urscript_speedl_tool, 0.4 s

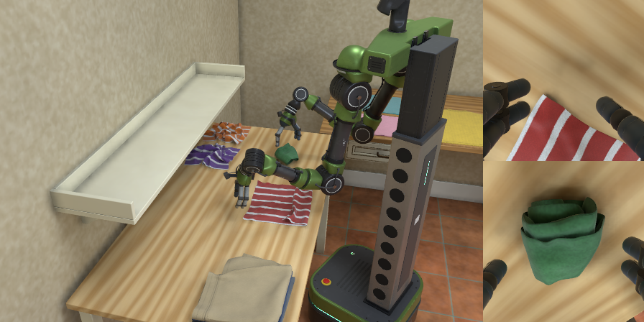R 201 1084 2015, 0 100 0, 83 0 56, 107, tips 0 -62 146, 12 62 147, -12 62 147. L -39 1096 1538, -23 97 -4, -21 0 98, 60, tips 0 39 145, 12 -38 146, -12 -38 146. Base. Camera 1182, -1 51 86, 100 2 0

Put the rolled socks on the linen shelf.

speedl(in_tool([0.003, -0.006, 0.016, 0.01, 0.01, 0.00]), a=5) # right
rq_move(0) # right
set_thumb([0.000, -0.011, 0.001]) # right
set_index([0.000, 0.007, 0.001]) # right
set_middle([0.000, 0.004, 0.001]) # right
speedl(in_tool([0.000, 0.000, 0.000, 0.00, 0.00, 0.00]), a=5) # left
rq_move(133) # left
set_thumb([0.000, 0.000, 0.000]) # left
set_index([0.000, 0.000, 0.000]) # left
set_middle([0.000, 0.000, 0.000]) # left
set_base([0.000, 0.000, 0.000])
